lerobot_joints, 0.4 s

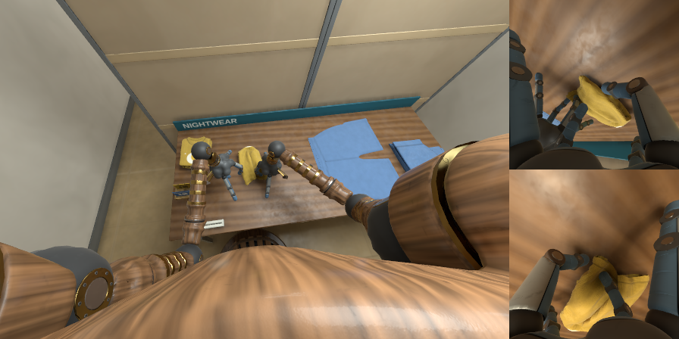R joints 72 30 -108 102 33 -86 -41, 523 -150 21, 2 12 -99, 16 98 12, 34, tips 0 -26 178, 142 0 161, 0 28 179, -144 0 160. L joints 3 0 -15 110 22 -103 -71, 513 40 110, 0 -37 -93, 0 93 -37, 45, tips 0 33 179, 145 0 158, 0 -32 179, -144 0 159. Torso joints 545. Base. Camera 96 -12 969, 44 -7 -89, -16 -99 0
{"right_j1.pos": 71.8, "right_j2.pos": 30.5, "right_j3.pos": -108.4, "right_j4.pos": 101.8, "right_j5.pos": 33.3, "right_j6.pos": -85.6, "right_j7.pos": -40.9, "right_grip.pos": 18, "right_thumb_x.pos": 0.0, "right_thumb_y.pos": -26.4, "right_thumb_z.pos": 178.0, "right_index_x.pos": 142.2, "right_index_y.pos": 0.0, "right_index_z.pos": 161.1, "right_middle_x.pos": -0.1, "right_middle_y.pos": 27.5, "right_middle_z.pos": 178.7, "right_ring_x.pos": -143.7, "right_ring_y.pos": 0.0, "right_ring_z.pos": 159.7, "left_j1.pos": 3.1, "left_j2.pos": -0.5, "left_j3.pos": -15.5, "left_j4.pos": 109.9, "left_j5.pos": 21.9, "left_j6.pos": -103.5, "left_j7.pos": -71.4, "left_grip.pos": 23, "left_thumb_x.pos": 0.0, "left_thumb_y.pos": 32.7, "left_thumb_z.pos": 178.7, "left_index_x.pos": 145.4, "left_index_y.pos": 0.0, "left_index_z.pos": 158.2, "left_middle_x.pos": -0.4, "left_middle_y.pos": -32.3, "left_middle_z.pos": 178.7, "left_ring_x.pos": -144.0, "left_ring_y.pos": 0.0, "left_ring_z.pos": 159.5, "t1.pos": 544.9, "forward.pos": 0.0, "left.pos": 0.0, "turn_left.pos": 0.0}

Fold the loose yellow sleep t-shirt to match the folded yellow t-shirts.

{"right_j1.pos": 71.3, "right_j2.pos": 30.3, "right_j3.pos": -108.2, "right_j4.pos": 101.4, "right_j5.pos": 33.1, "right_j6.pos": -85.5, "right_j7.pos": -40.8, "right_grip.pos": 9, "right_thumb_x.pos": 0.0, "right_thumb_y.pos": -18.4, "right_thumb_z.pos": 174.1, "right_index_x.pos": 142.6, "right_index_y.pos": 0.0, "right_index_z.pos": 160.9, "right_middle_x.pos": -0.1, "right_middle_y.pos": 13.4, "right_middle_z.pos": 171.8, "right_ring_x.pos": -142.5, "right_ring_y.pos": 0.0, "right_ring_z.pos": 160.8, "left_j1.pos": 3.1, "left_j2.pos": -0.5, "left_j3.pos": -15.5, "left_j4.pos": 109.9, "left_j5.pos": 21.9, "left_j6.pos": -103.5, "left_j7.pos": -71.4, "left_grip.pos": 23, "left_thumb_x.pos": 0.0, "left_thumb_y.pos": 32.2, "left_thumb_z.pos": 178.8, "left_index_x.pos": 146.7, "left_index_y.pos": 0.0, "left_index_z.pos": 157.7, "left_middle_x.pos": -0.4, "left_middle_y.pos": -32.7, "left_middle_z.pos": 178.9, "left_ring_x.pos": -146.1, "left_ring_y.pos": 0.0, "left_ring_z.pos": 157.5, "t1.pos": 544.6, "forward.pos": 0.1, "left.pos": -0.1, "turn_left.pos": 0.0}
